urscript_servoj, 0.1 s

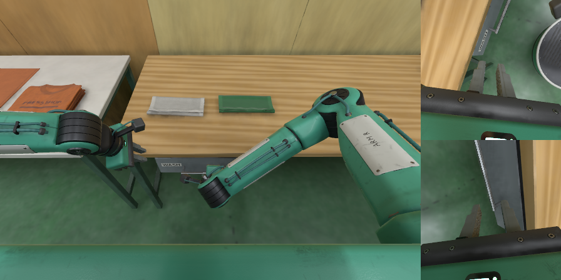R joints 78 12 -124 117 26 -83 38, 457 -6 785, 61 2 -79, 79 -5 61, 33. L joints 108 63 -123 140 63 -54 4, 441 211 958, 33 -25 -91, -93 -21 -28, 19. Torso joints 652. Base. Head 0 52. Camera 130 2 1436, 61 0 -79, 0 -100 0
servoj([1.3681, 0.2045, -2.1724, 2.0426, 0.4591, -1.4469, 0.6710]) # right
rq_move(178) # right
servoj([1.8808, 1.0981, -2.1499, 2.4362, 1.1001, -0.9506, 0.0733]) # left
rq_move(212) # left
set_torso([0.652])
set_base([0.000, 0.000, 0.0000])
set_head([-0.0014, 0.9074])

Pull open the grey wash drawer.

servoj([1.3211, 0.1316, -2.1982, 1.9017, 0.4320, -1.4147, 0.6484]) # right
set_base([0.000, 0.000, 0.0001])
set_head([-0.0030, 0.9074])
